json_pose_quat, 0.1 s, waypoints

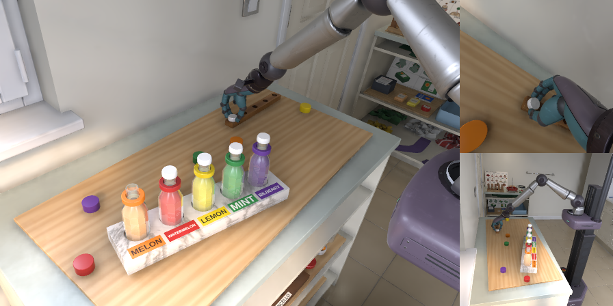R 723 -124 883, 0 0 -100, 100 -4 0, 23, tips 15 29 124, 24 67 125, 6 67 125, -10 40 61, -21 40 56. Base. Camera 86 649 1491, 51 -62 -60, -73 -68 7
{"arm": {"position": [0.723, -0.124, 0.883], "rotation": [0.001, -0.721, -0.693, 0.000], "gripper": 0.023, "thumb": [0.015, 0.029, 0.124], "index": [0.024, 0.067, 0.125], "middle": [0.006, 0.067, 0.125], "ring": [-0.010, 0.040, 0.061], "little": [-0.021, 0.040, 0.056]}, "base": [0.000, 0.000, 0.000]}

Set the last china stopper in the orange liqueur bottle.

{"arm": {"position": [0.723, -0.124, 0.889], "rotation": [0.002, -0.722, -0.692, 0.000], "gripper": 0.009, "thumb": [0.017, 0.046, 0.118], "index": [0.023, 0.059, 0.122], "middle": [0.006, 0.057, 0.121], "ring": [-0.010, 0.040, 0.058], "little": [-0.021, 0.040, 0.054]}, "base": [0.000, 0.001, 0.000]}
